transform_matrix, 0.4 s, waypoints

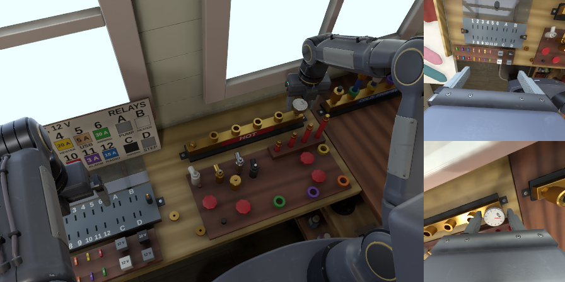R 535 -282 74, 0 0 -100, -26 -97 0, 57. L 337 350 278, 0 0 -100, 0 -100 0, 110. Base. Camera 38 193 884, 49 -19 -85, -35 -94 1
right matrix: 0.965 -0.261 0.002 0.535 -0.261 -0.965 0.000 -0.282 0.002 -0.001 -1.000 0.074; gripper: 0.057
left matrix: 1.000 0.000 -0.002 0.337 0.000 -1.000 -0.001 0.350 -0.002 0.001 -1.000 0.278; gripper: 0.110
base: 0.000 0.000 0.000

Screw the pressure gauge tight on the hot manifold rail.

right matrix: 0.814 0.581 -0.004 0.535 0.581 -0.814 -0.002 -0.281 -0.004 0.000 -1.000 0.074
left matrix: 1.000 0.000 -0.001 0.337 0.000 -1.000 0.000 0.350 -0.001 0.000 -1.000 0.278
base: 0.000 0.000 0.001
